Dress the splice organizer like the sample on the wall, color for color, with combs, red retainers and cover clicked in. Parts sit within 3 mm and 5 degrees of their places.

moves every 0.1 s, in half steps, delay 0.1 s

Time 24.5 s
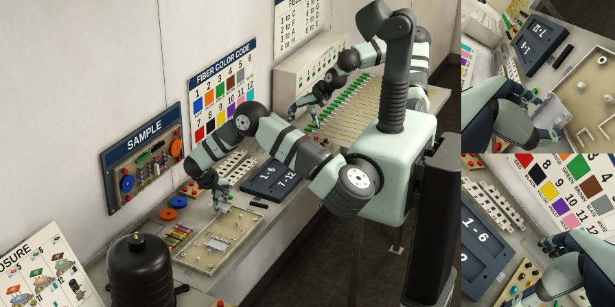C531 R560748719499600500415500553080t513490603i518589604m503590605r489590602e644680719 L493779646499600501454501411026t513487604i512436605m506463554r492466549e515681604

L532506411498508499500
L526512424
L520518444500504500500m500499499r500499499
L511522469
L504520486
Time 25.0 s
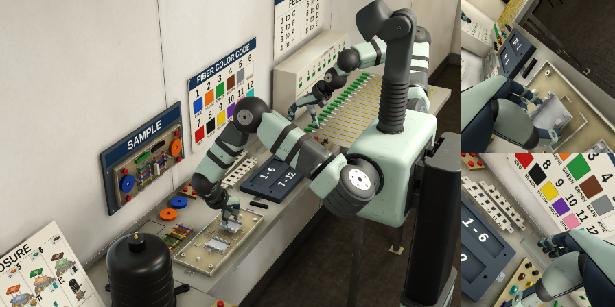C531 R559748719499600500415500553080t513490603i518589604m503590605r489590602e644680719 L499783629499600501449500414026t512488605i512436605m505462553r492465547e514679600

L502512494498500499500
hold
L501500498
hold
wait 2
L501502498503502499500
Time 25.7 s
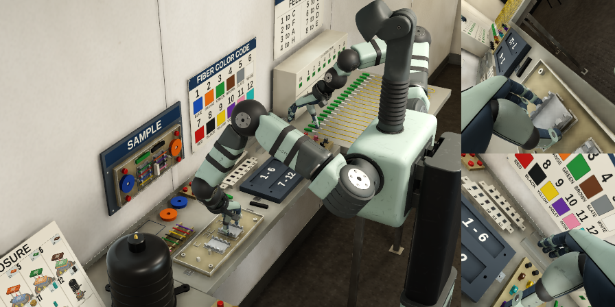C531 R559748719499600500415500553080t513490603i518589604m503590605r489590602e644680719 L499785628499600500449500414027t512488605i512436605m505462552r492464547e513681601

L502504497504504501500
L501504496
L501504496
L501504498502500501500
hold
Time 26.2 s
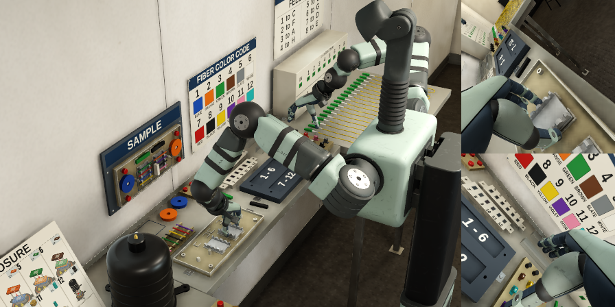C531 R559748719499600500415500553080t513490603i518589604m503590605r489590602e644680719 L499786628499600502448501415027t512488605i512436605m505462552r492464547e512682600

hold
L502500497
hold
hold
Lt500490499i501509499
